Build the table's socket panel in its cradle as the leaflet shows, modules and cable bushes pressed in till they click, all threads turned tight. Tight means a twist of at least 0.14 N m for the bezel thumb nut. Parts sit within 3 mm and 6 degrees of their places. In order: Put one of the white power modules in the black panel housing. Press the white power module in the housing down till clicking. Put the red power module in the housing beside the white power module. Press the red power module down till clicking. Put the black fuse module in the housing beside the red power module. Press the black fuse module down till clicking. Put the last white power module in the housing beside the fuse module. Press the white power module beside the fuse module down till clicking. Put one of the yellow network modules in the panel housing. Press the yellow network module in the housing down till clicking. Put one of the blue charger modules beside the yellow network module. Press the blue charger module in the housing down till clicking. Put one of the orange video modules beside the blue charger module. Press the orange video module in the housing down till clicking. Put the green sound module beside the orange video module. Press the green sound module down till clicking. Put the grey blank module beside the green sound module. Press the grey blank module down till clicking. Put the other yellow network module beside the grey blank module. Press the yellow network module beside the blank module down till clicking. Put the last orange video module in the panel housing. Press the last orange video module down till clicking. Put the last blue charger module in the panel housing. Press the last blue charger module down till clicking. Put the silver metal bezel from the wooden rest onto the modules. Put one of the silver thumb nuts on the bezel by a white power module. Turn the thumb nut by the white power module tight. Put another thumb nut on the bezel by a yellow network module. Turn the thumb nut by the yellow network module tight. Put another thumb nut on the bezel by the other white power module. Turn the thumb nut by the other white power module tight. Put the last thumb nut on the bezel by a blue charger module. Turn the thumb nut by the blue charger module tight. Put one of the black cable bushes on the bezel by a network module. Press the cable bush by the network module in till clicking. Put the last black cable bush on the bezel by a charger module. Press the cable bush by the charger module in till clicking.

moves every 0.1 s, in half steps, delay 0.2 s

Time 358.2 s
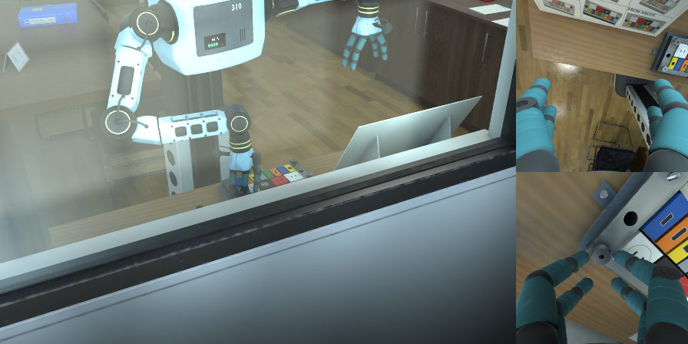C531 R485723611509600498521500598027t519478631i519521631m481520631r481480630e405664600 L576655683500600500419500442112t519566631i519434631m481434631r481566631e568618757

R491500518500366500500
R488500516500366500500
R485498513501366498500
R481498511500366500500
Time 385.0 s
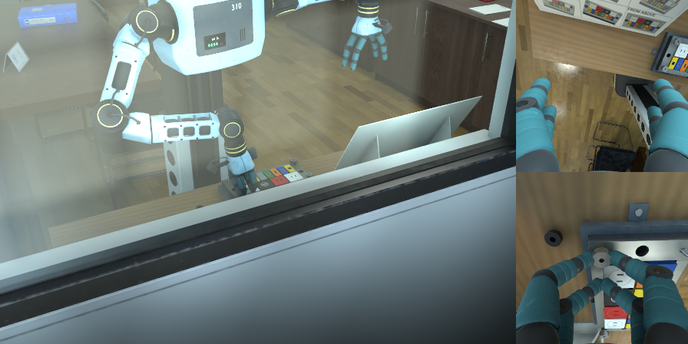C531 R485724613516598506464500593012t518485630i519514631m481505630r481495629e401660598 L576655683500600500419500442112t519566631i519434631m481434631r481566631e568617757

R500498497500534500500i498460471
R498498499t502526486i498460471
Ri498460471
Ri497460471
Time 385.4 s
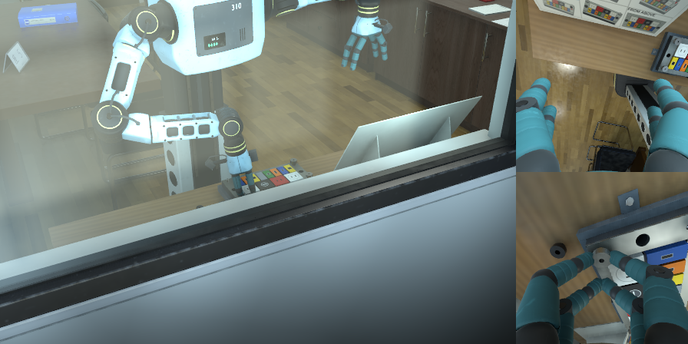C531 R485724612517598502489500599013t517485630i519514631m481505630r481495629e400661599 L575655683500600500419500442112t519566631i519434631m481434631r481566631e568617757

R497498500500504500500i497460471
R498498499500518500500i497460471
R498498496500530500500i497460471
R500498497498526499500i497460471
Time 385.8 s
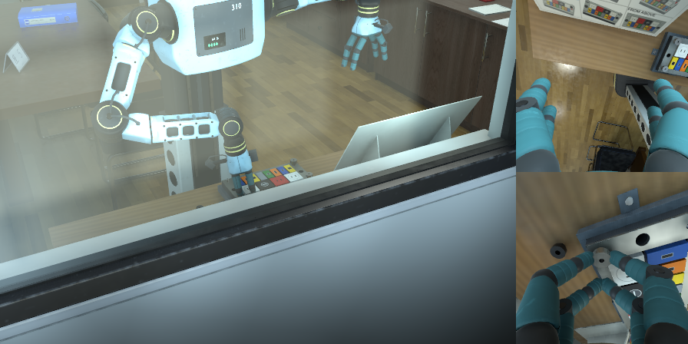C531 R485724612517598502492500600013t518485630i519514631m481505630r481495629e400661600 L576655683500600500419500442112t519566631i519434631m481434631r481566631e568617757

R498498499i497460471
Ri497460471
R498498499500504500500i497460471
Ri497460471
